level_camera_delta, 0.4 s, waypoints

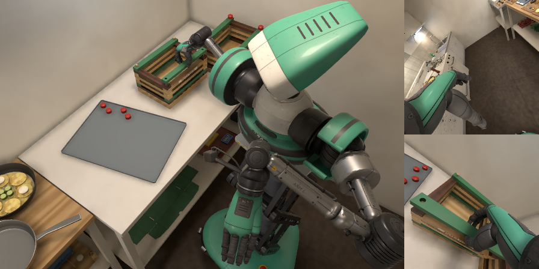R -111 1059 1307, 0 100 0, -78 0 63, 25, tips 14 26 124, 24 66 125, 7 67 125, -10 43 56, -20 38 57. L 55 793 341, 1 100 -1, 33 0 94, 96, tips 15 12 123, 21 -106 124, 4 -106 125, -13 -107 122, -28 -104 102. Base. Camera 1244, -2 77 63, 100 3 0

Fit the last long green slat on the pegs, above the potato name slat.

R500502499500500500485t501514497i499493498m499493497r500499500l501500500 L500500500
